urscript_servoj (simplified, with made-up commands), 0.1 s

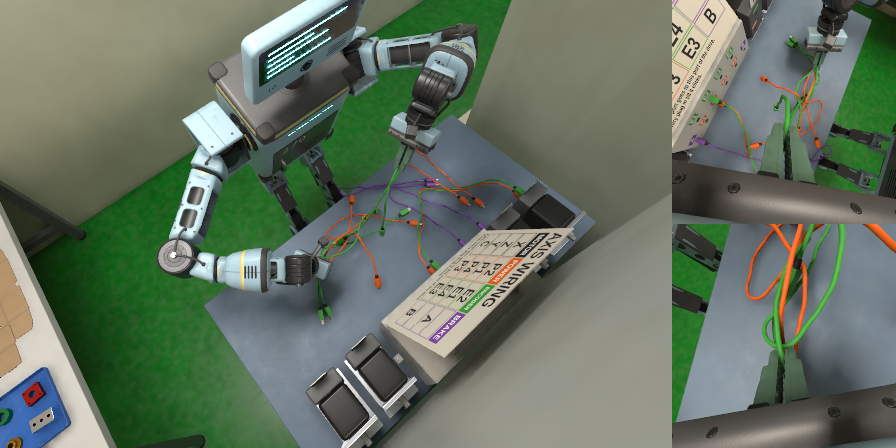R joints 98 59 -87 110 106 -72 -68, 419 -211 86, -20 43 -88, 91 41 0, 5. L joints 135 34 -79 99 116 -81 -7, 464 55 399, 10 -46 -88, -98 -21 0, 4. Torso joints 441. Base. Camera 807 -381 1198, -37 23 -90, 64 76 -7
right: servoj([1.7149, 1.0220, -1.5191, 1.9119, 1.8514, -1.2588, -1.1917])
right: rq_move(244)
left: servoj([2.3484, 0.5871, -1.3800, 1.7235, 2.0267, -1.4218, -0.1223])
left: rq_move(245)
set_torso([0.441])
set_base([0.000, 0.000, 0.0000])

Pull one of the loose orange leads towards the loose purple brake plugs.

right: rq_move(254)
left: rq_move(255)
set_base([0.000, 0.000, -0.0001])
